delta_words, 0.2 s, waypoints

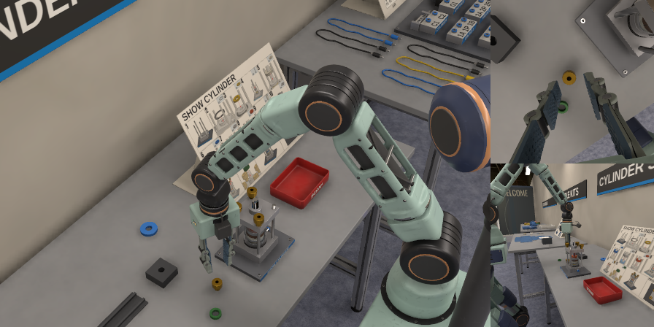R -74 1192 973, 0 100 0, 89 0 45, 37. Camera 1289, -1 67 74, 100 1 0

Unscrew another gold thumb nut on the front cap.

R right 5 up 33 away 14 cw 24
